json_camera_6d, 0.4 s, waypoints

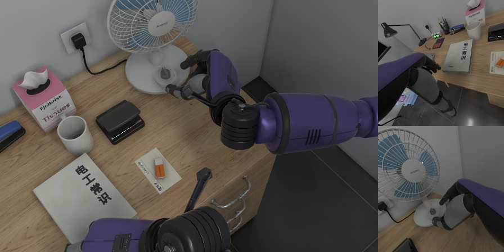R -27 -145 1181, -65 -3 76, 46 -81 37, 37, tips 26 38 218, 26 126 220, 11 76 130, -17 70 116, -37 69 104. L -130 291 889, 3 53 85, 99 9 -9, 168, tips 26 18 216, 37 -182 218, 7 -183 219, -22 -184 213, -49 -181 180. Camera 1744, -3 -53 -85
{"right": {"position": [-0.027, -0.145, 1.181], "rotation": [-0.606, -0.584, -0.541, 0.456, -0.812, 0.365], "gripper": 0.037, "thumb": [0.026, 0.038, 0.218], "index": [0.026, 0.126, 0.220], "middle": [0.011, 0.076, 0.130], "ring": [-0.017, 0.070, 0.116], "little": [-0.037, 0.069, 0.104]}, "left": {"position": [-0.130, 0.291, 0.889], "rotation": [0.128, -0.845, 0.520, 0.991, 0.095, -0.090], "gripper": 0.168, "thumb": [0.026, 0.018, 0.216], "index": [0.037, -0.182, 0.218], "middle": [0.007, -0.183, 0.219], "ring": [-0.022, -0.184, 0.213], "little": [-0.049, -0.181, 0.180]}}

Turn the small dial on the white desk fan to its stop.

{"right": {"position": [-0.030, -0.144, 1.183], "rotation": [-0.608, -0.582, -0.541, 0.454, -0.813, 0.365], "gripper": 0.036, "thumb": [0.026, 0.038, 0.218], "index": [0.026, 0.126, 0.220], "middle": [0.011, 0.076, 0.130], "ring": [-0.017, 0.070, 0.116], "little": [-0.037, 0.069, 0.104]}, "left": {"position": [-0.130, 0.292, 0.889], "rotation": [0.128, -0.845, 0.520, 0.991, 0.096, -0.089], "gripper": 0.168, "thumb": [0.026, 0.018, 0.216], "index": [0.037, -0.182, 0.218], "middle": [0.007, -0.183, 0.219], "ring": [-0.022, -0.184, 0.213], "little": [-0.049, -0.181, 0.180]}}
